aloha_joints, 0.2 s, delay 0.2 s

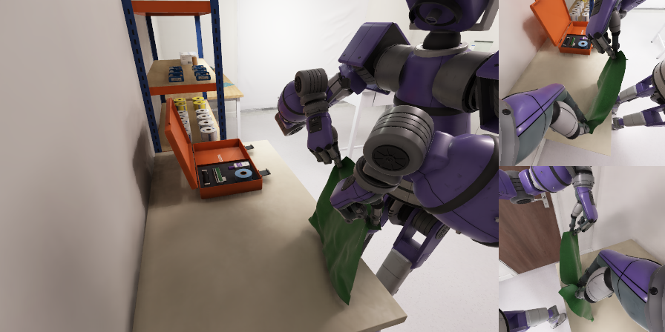R joints 46 32 -35 140 74 -98 48, 243 -17 272, -49 19 -85, 70 67 -25, 0, tips 15 40 125, 19 53 126, 7 45 62, -10 43 56. L joints 61 50 -42 115 94 -102 2, 320 173 261, -49 20 -85, -37 84 40, 0, tips 14 -37 125, 17 -52 126, 6 -45 63, -10 -43 56. Torso joints 526. Base. Camera 675 431 599, -32 -80 -50, -93 38 -1
[1.070, 0.874, -0.740, 1.999, 1.639, -1.784, 0.031, 0.00, 0.014, -0.037, 0.125, 0.017, -0.052, 0.126, 0.006, -0.045, 0.063, -0.010, -0.043, 0.056, 0.811, 0.564, -0.617, 2.436, 1.293, -1.717, 0.843, 0.00, 0.015, 0.040, 0.125, 0.019, 0.053, 0.126, 0.007, 0.045, 0.062, -0.010, 0.043, 0.056, 0.526, 0.000, 0.000, 0.000]

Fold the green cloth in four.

[1.183, 0.921, -0.838, 2.002, 1.746, -1.780, 0.075, 0.00, 0.017, -0.055, 0.118, 0.021, -0.032, 0.117, 0.006, -0.045, 0.063, -0.010, -0.043, 0.056, 0.881, 0.587, -0.636, 2.445, 1.396, -1.679, 0.929, 0.00, 0.017, 0.058, 0.118, 0.019, 0.035, 0.119, 0.007, 0.045, 0.062, -0.010, 0.043, 0.056, 0.525, 0.000, 0.000, 0.000]
